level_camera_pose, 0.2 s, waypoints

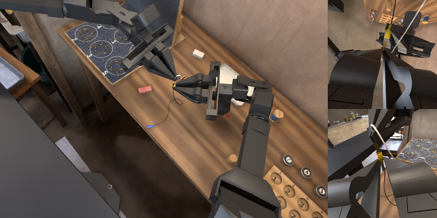R 81 480 308, -96 21 16, 14 -9 99, 6. L 65 435 310, 73 30 -62, 67 -7 74, 2. Camera 636, 9 89 45, 100 -10 0
R520620327404521516514491599006 L516609328573530438567493574002

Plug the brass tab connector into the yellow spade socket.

R520620327403521516514491599000 L516609328573529438567493574000
